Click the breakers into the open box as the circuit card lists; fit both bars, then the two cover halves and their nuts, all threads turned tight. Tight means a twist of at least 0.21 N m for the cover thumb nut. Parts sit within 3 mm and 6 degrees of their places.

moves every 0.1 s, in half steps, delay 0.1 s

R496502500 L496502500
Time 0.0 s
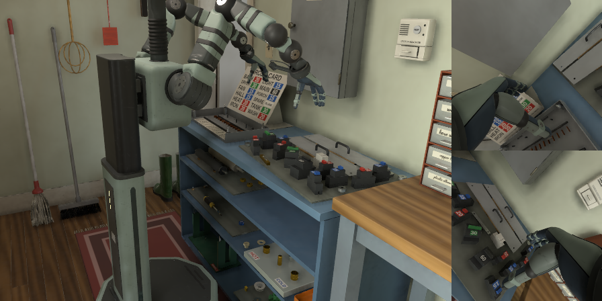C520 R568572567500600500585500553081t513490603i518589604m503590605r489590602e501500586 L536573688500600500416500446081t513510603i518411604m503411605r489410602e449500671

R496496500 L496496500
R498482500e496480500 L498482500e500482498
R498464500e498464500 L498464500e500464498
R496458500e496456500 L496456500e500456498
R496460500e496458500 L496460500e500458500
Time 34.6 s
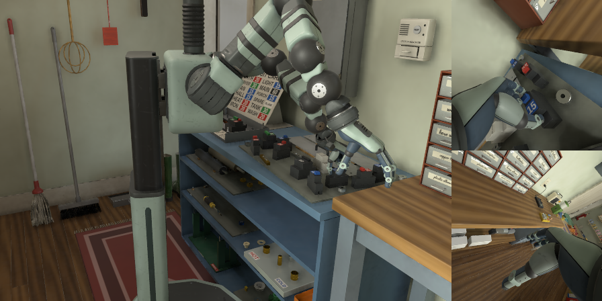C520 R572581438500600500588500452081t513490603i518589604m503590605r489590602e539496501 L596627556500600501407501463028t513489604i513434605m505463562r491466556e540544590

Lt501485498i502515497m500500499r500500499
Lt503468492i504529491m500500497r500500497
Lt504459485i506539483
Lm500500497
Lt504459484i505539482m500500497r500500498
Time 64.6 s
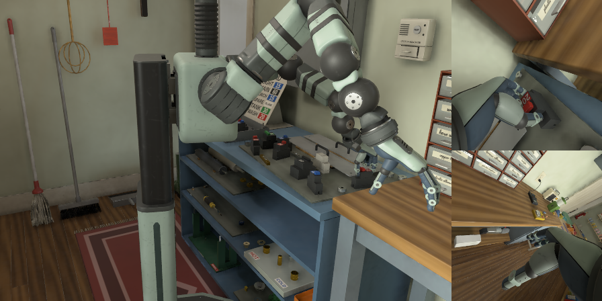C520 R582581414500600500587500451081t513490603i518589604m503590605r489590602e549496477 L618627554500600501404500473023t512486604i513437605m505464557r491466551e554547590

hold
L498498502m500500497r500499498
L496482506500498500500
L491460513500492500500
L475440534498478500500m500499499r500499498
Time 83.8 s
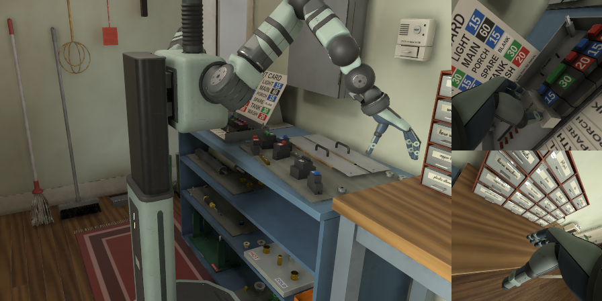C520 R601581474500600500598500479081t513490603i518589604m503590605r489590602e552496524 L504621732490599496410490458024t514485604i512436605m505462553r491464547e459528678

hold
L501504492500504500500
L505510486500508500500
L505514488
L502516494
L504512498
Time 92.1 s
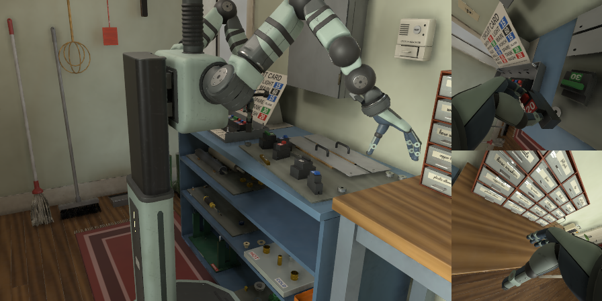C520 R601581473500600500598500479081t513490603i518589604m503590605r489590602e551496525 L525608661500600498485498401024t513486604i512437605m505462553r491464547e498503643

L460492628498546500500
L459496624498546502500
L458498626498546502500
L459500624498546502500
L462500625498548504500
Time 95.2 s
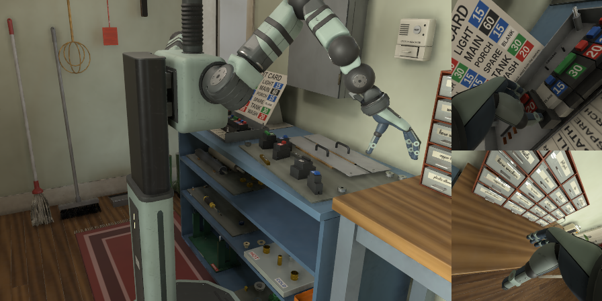C520 R601580474500600500598500479081t513490603i518589604m503590605r489590602e552496525 L502622737491599495410490458024t513486604i512437605m505462553r491464547e450534680

L504514494
L506512498
L508508499500500498500
L502508498503500492500
L496510494507500487500
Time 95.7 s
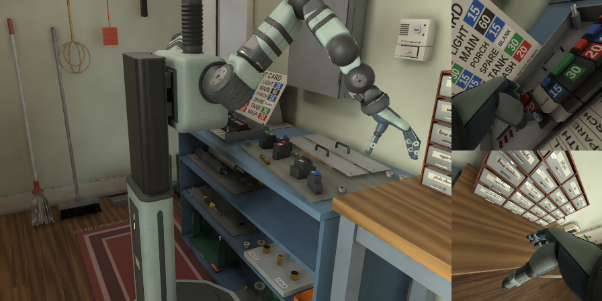C520 R601580474500600500598500479081t513490603i518589604m503590605r489590602e552496525 L503625736493600496410492458025t511487604i512437605m505462553r491464547e451536681

L492514495507500487500
L492518495505500490500
L496520496
L496522496
L496524496
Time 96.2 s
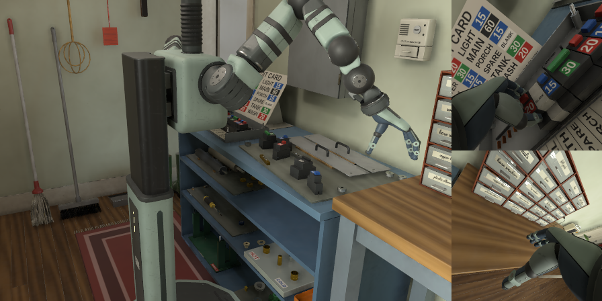C520 R601581473500600500598500479081t513490603i518589604m503590605r489590602e552497525 L502627736500600501410500457025t511487604i512437605m505462553r491464547e446539681

L498526498
hold
L496524496
hold
hold
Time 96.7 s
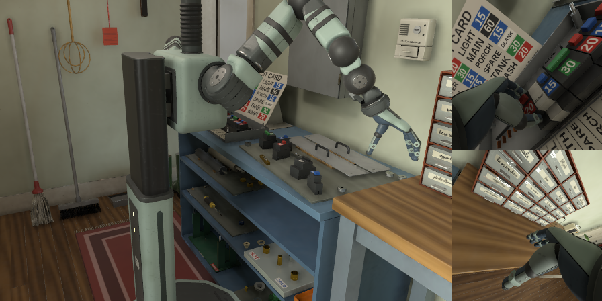C520 R601581473500600500598500479081t513490603i518589604m503590605r489590602e552497525 L502627736500600501410501457025t511488604i512438605m506462552r491464547e446539681

L496518496t504467491i505530489
L496510496t501488498i501511498e488502501
L498506496t500501500i499500500e488498499
L498504496i500499500
L496500496t501500500
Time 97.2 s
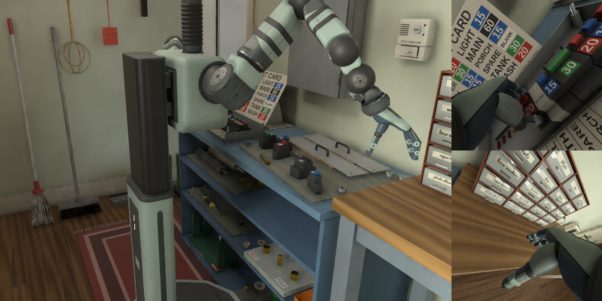C520 R601581474500600500598500479081t513490603i518589604m503590605r489590602e552497525 L502627736500600500410500457029t510491604i512437605m505462553r491464547e445539681

L496492496i500499500
L498476496t500502500i500498500
L502462494500502500500t500506500i500494500m500501503r500501502
L508458479500506500500t501507500i501489500m500501506r500501504
L519464456500512500500m500502506r500501504
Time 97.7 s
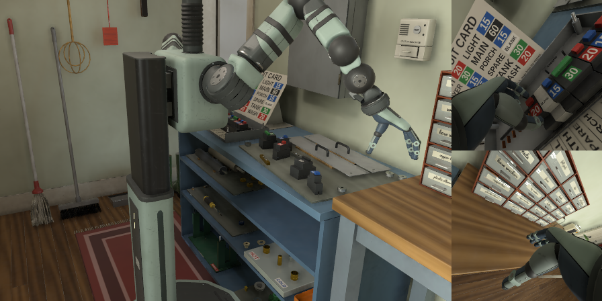C520 R601580474500600500598500479081t513490603i518589604m503590605r489590602e552496524 L502621735500600500409500458033t511493604i512432605m506463554r491465547e443536680

L534472427500522500500t502502500i501496500m500501506r500501505
L548478400500530500500m500500504r500501505
L553486386500532500500t501499500
L553494382500532500500r500500503
L555496377500534500500m500500501e521474492
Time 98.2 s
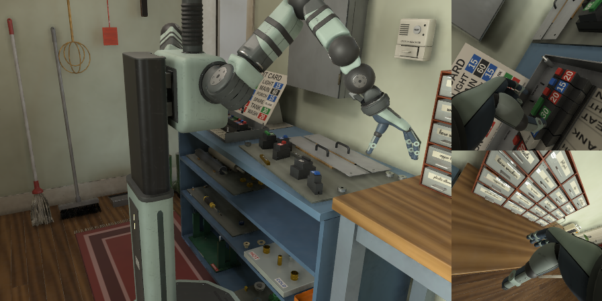C520 R601581474500600500598500479081t513490603i518589604m503590605r489590602e552496525 L515615708500600500401500484039t513496604i513425605m505463562r491466555e444524677

L553498380498534500500
L553500380498536500500
L553500382500536500500
L553500380500534500500
L551500378500534498500
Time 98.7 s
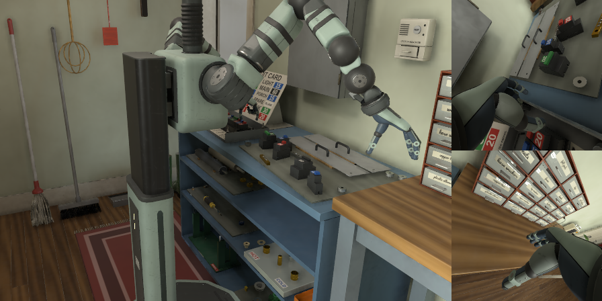C520 R601580474500600500598500479081t513490603i518589604m503590605r489590602e552496525 L528614678499600500401499514039t513496604i513425605m505464562r491466556e452520675

L549500378498534498500e563486487
L547500378498534500500e571488482
L547500378500534500500
L547500380500534498500
L545500378500534498500
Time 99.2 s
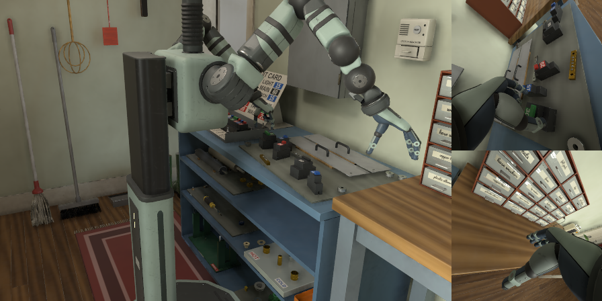C520 R601581474500600500598500479081t513490603i518589604m503590605r489590602e552496525 L544614641499600500412499548039t513496604i513425605m505464562r491466556e478516669

L543500378500534500500
L541500376498534500500
L541500376498534500500
L541500378500534498500e571504438
L539500379500534498500e565508435
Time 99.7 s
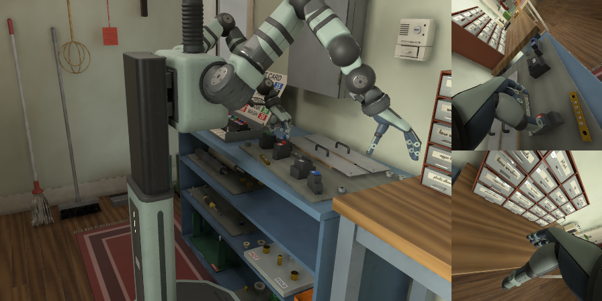C520 R601581473500600500598500479081t513490603i518589604m503590605r489590602e552496524 L555614611499600501430499572039t513496604i513425605m505464562r491466556e497515656

L537500377500534500500e565510427
L537498379500534500500
L539500377500534498500
L537502377498534498500
L537502381498532498500
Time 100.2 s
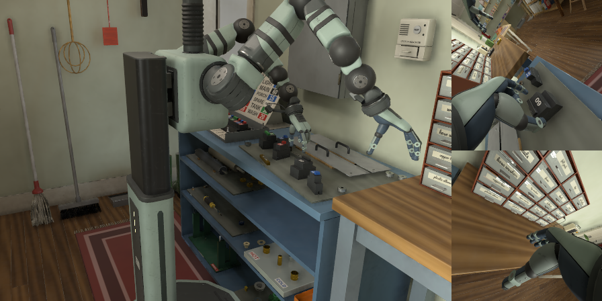C520 R601581473500600500598500479081t513490603i518589604m503590605r489590602e552496524 L566614576499600502458498591039t513496604i513425605m505464562r491466556e515520635

L535506387500530498500
L528512400500528498500
L524514418498522500500
L516518447498514500500e515542459
L508520471500508498500e509534483
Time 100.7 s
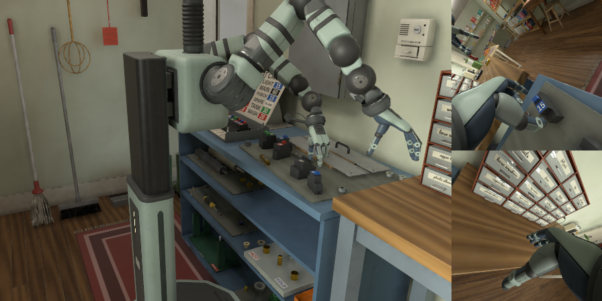C520 R601581473500600500598500479081t513490603i518589604m503590605r489590602e551496525 L575617548499600501483499599039t513496604i513425605m505464562r491466556e525534610

L501512492
L498504498
hold
hold
hold
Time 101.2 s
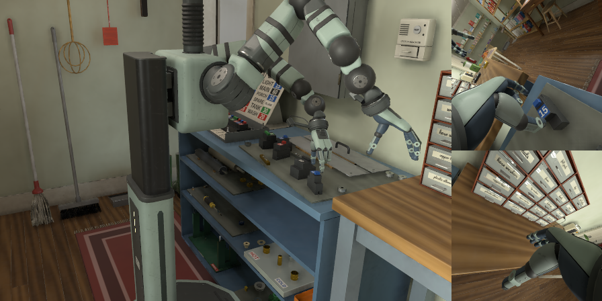C520 R601581473500600500598500479081t513490603i518589604m503590605r489590602e551496525 L576619546500600501484499599039t513496604i513425605m505464562r491466556e526536610

hold
L496502504
L496502506
L496502504
hold
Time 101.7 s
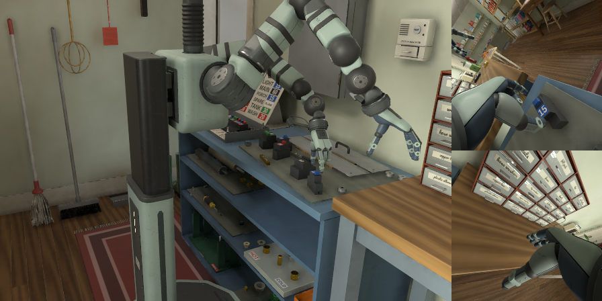C520 R601581473500600500598500479081t513490603i518589604m503590605r489590602e551496525 L576619547500600501484499599039t513496604i513425605m505464562r491466556e526536610

hold
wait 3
L496512500500502500500t500496500i500505500
L496526500t500494500i500506500
L498534500500502500500i500506500
L498536500t500495500i500506500
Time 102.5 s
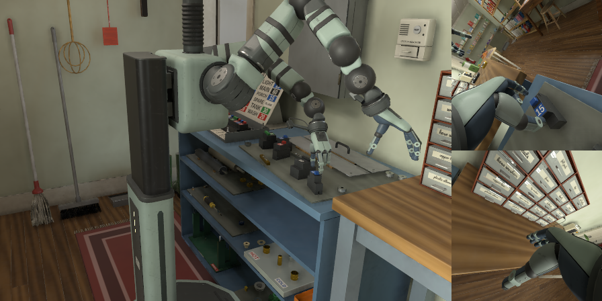C520 R601581473500600500598500479081t513490603i518589604m503590605r489590602e551496525 L575621547500600501485499599034t513493604i513429605m505464562r491466556e526538610

L496530502t500496500i500505500e504522502
L496522500t500496500i500505500e502518504
Lt500501500i500505500e500508504
Lt500493500i500507500
L498506502t501476496i502522495m500500498r500500498
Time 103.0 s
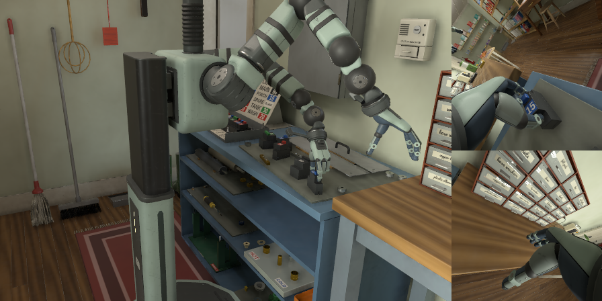C520 R601581473500600500598500479081t513490603i518589604m503590605r489590602e551496525 L575627547500600501486499599028t513490604i513436605m506464562r491466556e527544610

Lt503462488i505534487m500500497
Lt504458484i506537483r500500497
Lt504457483i507539482m500500497
Lm500500497r500500498
Lr500500498
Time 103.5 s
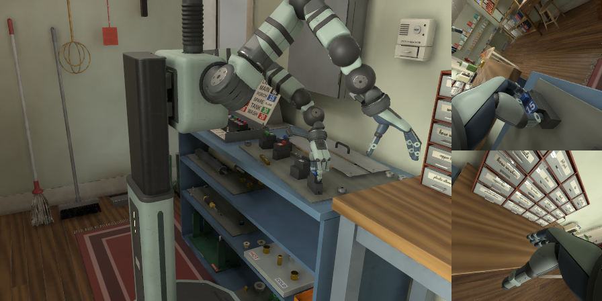C520 R601581473500600500598500479081t513490603i518589604m503590605r489590602e551496525 L576628547500600501486499599024t513487604i512437605m506463558r491466553e527544610

Lm500500497r500500498
hold
L496502500m500500498r500500498
L496484500
L496462502m500499498r500499498
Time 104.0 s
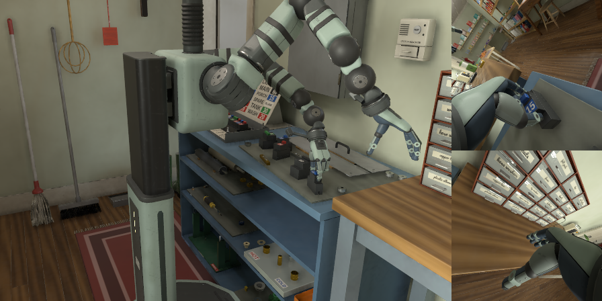C520 R601581473500600500598500479081t513490603i518589604m503590605r489590602e551496525 L575626547500600501486499599024t513487605i512437605m506463554r491466550e527543610

L495436514500498498500t503465488i506534487r500499498
L488422531500494500500t502472493i504527492m500499498r500499498
L477430564500484500500t501475494i504524493r500499498
L467450593500476500500t502471492i505528491
L462470609500472500500t502467489i505532488r500499499
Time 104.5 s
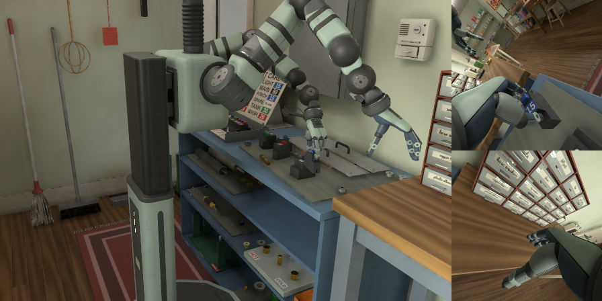C520 R601581473500600500598500479081t513490603i518589604m503590605r489590602e551496525 L572611557500600502477498597025t513487605i512437605m506462552r491464547e523529619

L461486617500470500500t503463487i505535486e449462598
L461496619500468500500t504460484i505539482
L459500620500468500500t506459483i503540480
L459500618500470500500
L459498618500470502500t507459483i506540481
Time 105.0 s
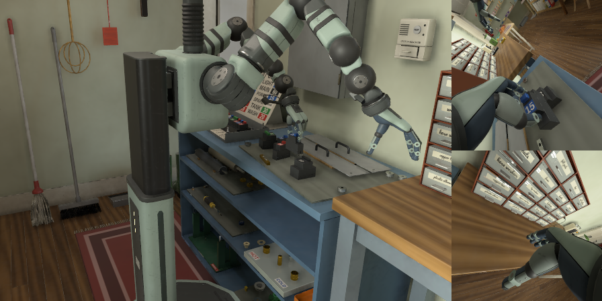C520 R601581473500600500598500479081t513490603i518589604m503590605r489590602e551496525 L562607589500600501449499586024t511486604i513437605m506462552r491464546e509519645

L459500620500468502500
L459500620500468500500e415494567
L459500620502470500500e410498561
L457500618502470502500
L455500616500468502500
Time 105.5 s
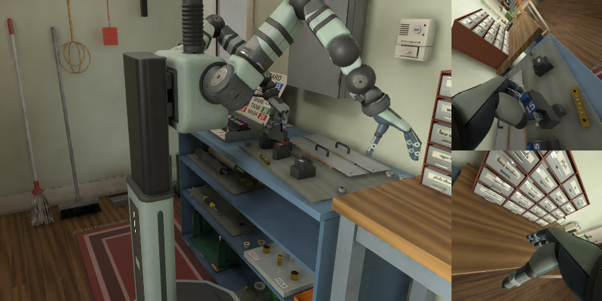C520 R601581473500600500598500479081t513490603i518589604m503590605r489590602e551496524 L551607622500600501426499567024t512486604i512437605m506462552r491464546e487517665

L455500616500468502500
L455500618502468502500
L455500616502470502500
L455498616502470502500
L453498614502468502500e425516512
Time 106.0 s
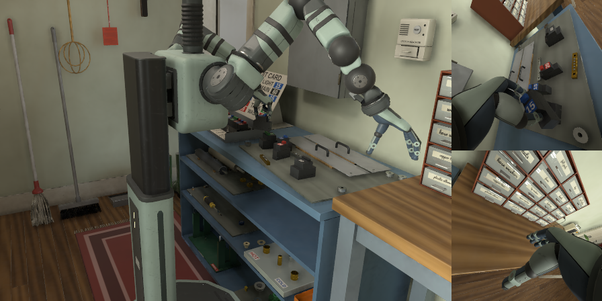C520 R601581473500600500598500479081t513490603i518589604m503590605r489590602e551496524 L539606655498600501409498542024t512486604i512437605m506462552r491464546e462519674

L451500614500468504500e431520509
L451500616500468504500e440518505
L451500614502468504500e450516502
L451500612502468504500
L449500612502468504500
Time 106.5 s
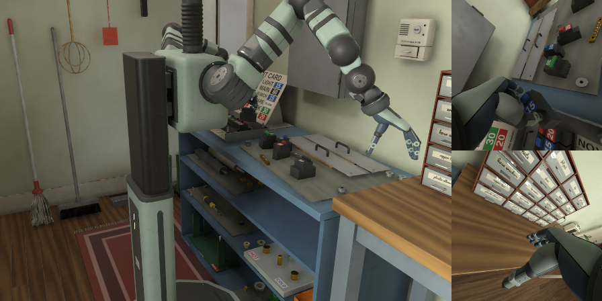C520 R601580474500600500598500479081t513490603i518589604m503590605r489590602e552496524 L524606690495600500401495509024t513486604i512437605m506462552r491464546e442527677

L449498614500468504500
L449498612500468504500
L449498612500468504500
L451500612500468504500
L449500614500468504500
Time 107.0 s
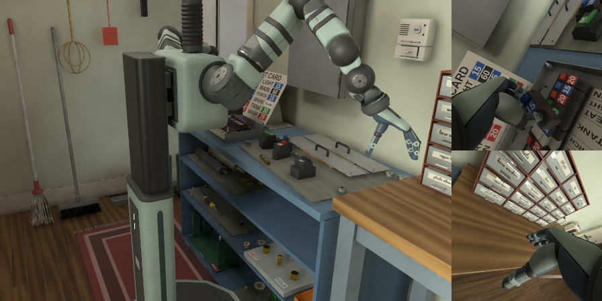C520 R601581474500600500598500479081t513490603i518589604m503590605r489590602e552496524 L511605719493600497402492482024t513486604i512437605m506462552r491464546e439529677

L452502604500472502500
L457506590500474502500
L467518567502480502500
L479532542502488502500
L489552519
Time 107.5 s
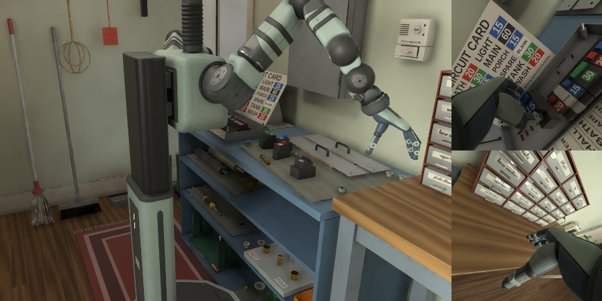C520 R601580474500600500598500479081t513490603i518589604m503590605r489590602e552496524 L500609744491599495409490459024t513486604i512437605m506462552r491464546e448534680

L496562502
L498554498
L500536498
L500518498500498500500
hold
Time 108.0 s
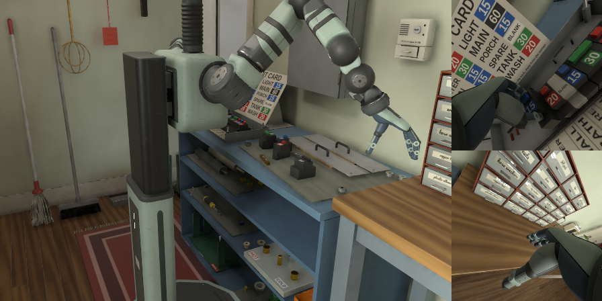C520 R601580474500600500598500479081t513490603i518589604m503590605r489590602e552496524 L499621745491599495410489459024t513486604i512437605m506462552r491464546e451541682

hold
hold
L498500496
hold
hold
L500500498
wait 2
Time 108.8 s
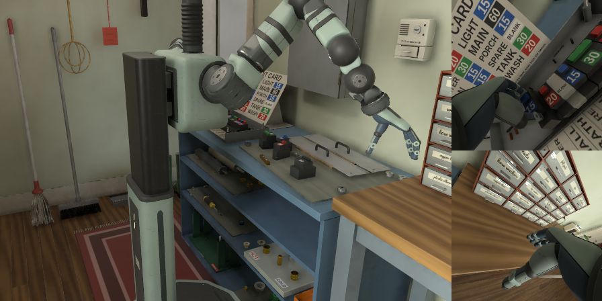C520 R601580474500600500598500479081t513490603i518589604m503590605r489590602e552496524 L499621744491599495410489458024t513486604i512437605m506462552r491464546e450541682

hold
hold
hold
L502498494
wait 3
L499504490502500500500
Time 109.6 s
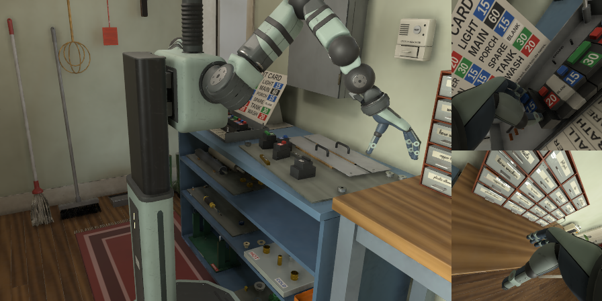C520 R601580474500600500598500479081t513490603i518589604m503590605r489590602e552496524 L500621744491599495410489458024t513486604i512437605m506462552r491464546e450541682

L501508482
L499512484
L501514492
L506512498
L510508501502500498500
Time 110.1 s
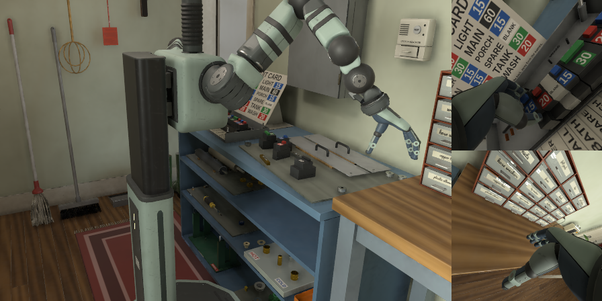C520 R601580474500600500598500479081t513490603i518589604m503590605r489590602e552496524 L500624742491599496410490458024t512486604i512437605m506462552r491464546e449541682

L504508498505500492500
L494510494507500487500
L492514495507500487500e466516499
L494518494505500490500
L496518496
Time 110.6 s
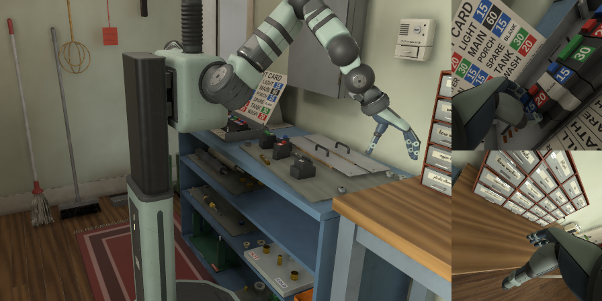C520 R601580474500600500598500479081t513490603i518589604m503590605r489590602e552496525 L499627742500600501409500458024t512486604i512437605m506462552r491464546e443545681

L496522496500500498500
L498524498
L498526498
hold
hold
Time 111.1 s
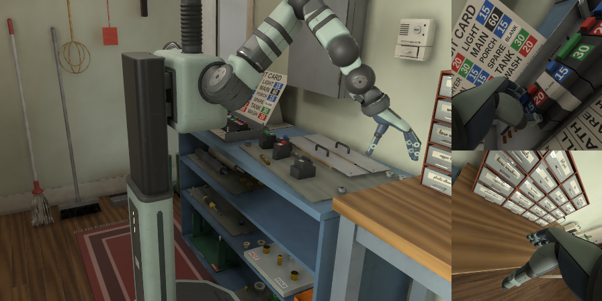C520 R601581473500600500598500479081t513490603i518589604m503590605r489590602e552497525 L500627742501600502409502458025t511487604i512438605m506462552r491464546e443546682

L496516496t504467490i505531489
L496510496t501488498i501511498
L498506496t500501500i499500500
L498504496i499499500
L498500496t501500500
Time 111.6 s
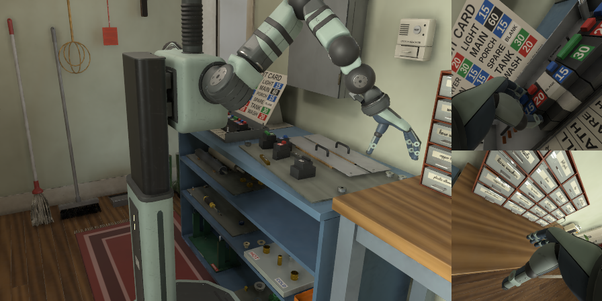C520 R601581474500600500598500479081t513490603i518589604m503590605r489590602e552497525 L500627742500600501409501458028t511490604i511436605m506462552r491464546e442545681

L498492496t501500500i501500500
L498476496t501502500i501498500
L500462496500498500500t501506500i501494500m500501503r500501503
L507458485500486500500t501507500i501489500m500502506r500502505
L516462471500472500500m500502506r500502506
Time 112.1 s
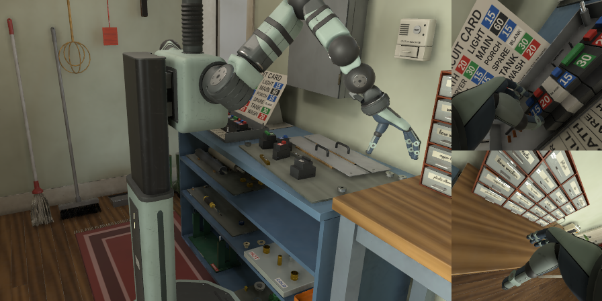C520 R601580474500600500598500479081t513490603i518589604m503590605r489590602e551496524 L499621741501600501410501456033t512493604i512432605m506463553r491464548e440543681

L528470450500454500500t500502500i500496500m500501506r500502505
L537480435500438502500m500499505r500501504
L539486429500432502500r500500503
L538490425500430500500t501499500i500501500e554456504
L538494425500430498500e585452503
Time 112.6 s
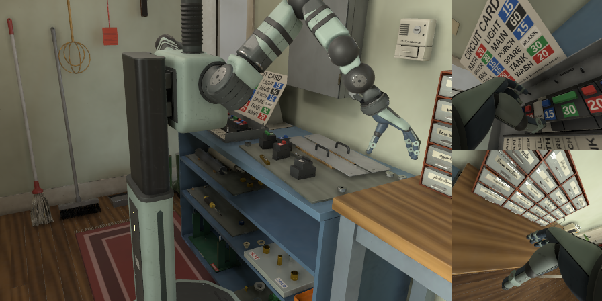C520 R601580474500600500598500479081t513490603i518589604m503590605r489590602e552496525 L509615723500600500450500413039t512496604i512425605m506463562r491466555e440535679

L538498427500430498500e616450497
L538500427500430498500
L540500425498430500500
L542500421498428500500e656462448
L542500419498424500500e657460424
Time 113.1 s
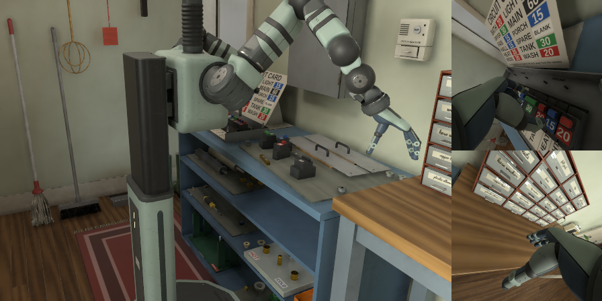C520 R601581474500600500598500479081t513490603i518589604m503590605r489590602e551497525 L519614705500600500507500400039t513496604i513426605m506463562r491466555e468527677

L540498419498420500500e643470409
L540498421498422500500e621484404
L542500421500422500500e605498402
L542500422500424500500e587510405
L544500422500424498500e575520408
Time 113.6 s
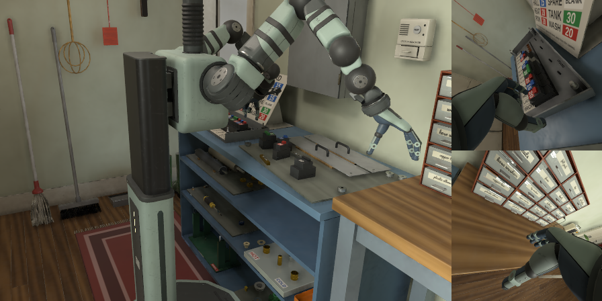C520 R601581473500600500598500479081t513490603i518589604m503590605r489590602e552496524 L533613681501600500577500437039t513496604i513426605m506463562r491466555e509523648

L544502422500424498500e564530415
L542504424498424500500e554542424
L540504427498424500500e545548434
L537508435498434500500
L528514446498444500500
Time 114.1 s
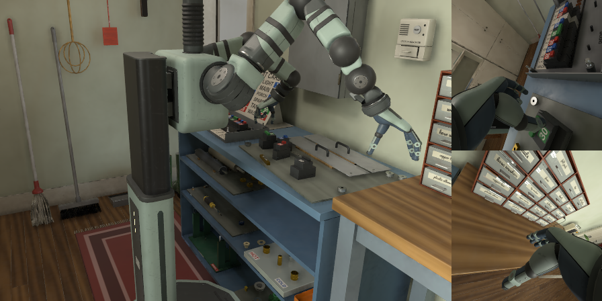C520 R601581473500600500598500479081t513490603i518589604m503590605r489590602e552496524 L545613661501600501600499501039t513496604i513426605m506463562r491466555e522535630

L519520460500458500500e511530485
L510522477500474500500
L501516488498488498500
L498510496498496498500
L496504500
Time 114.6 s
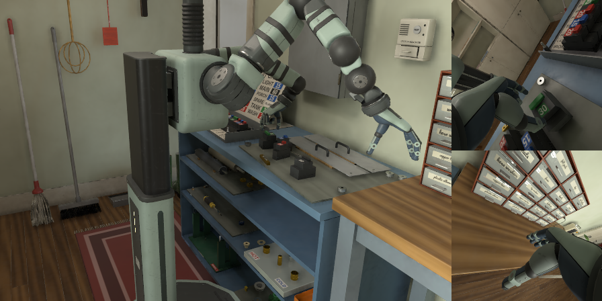C520 R601581473500600500598500479081t513490603i518589604m503590605r489590602e551496524 L549617654501600501597499523039t513496604i513426605m506463562r491466555e524541629

L496502500500500500500
hold
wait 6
L494502500
L492502503
hold
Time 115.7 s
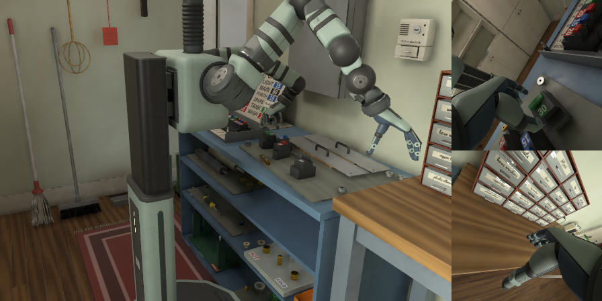C520 R601581473500600500598500479081t513490603i518589604m503590605r489590602e551496524 L549617655501600501597499523039t513496604i513426605m506463562r491466555e524541629

hold
hold
L496514500t500496500i500503500
L494528500t500494500i500505500
L494534500500498500500i500505500
L494536502t500495500i500505500
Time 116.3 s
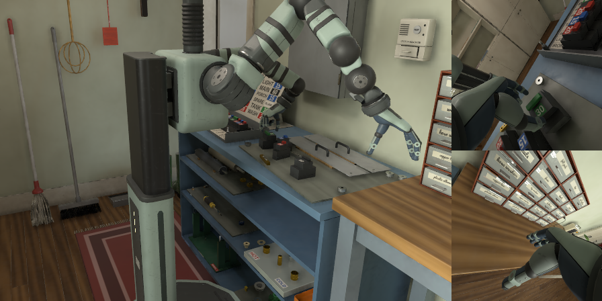C520 R601581473500600500598500479081t513490603i518589604m503590605r489590602e551496524 L549621655501600501597499524033t513492604i513429605m506463562r491466555e524544630

L494530502t500496500i500505500
L496522500t500501500i500505500
L496514500t500501500i500505500
Li500505500
Lt500498500i500501500
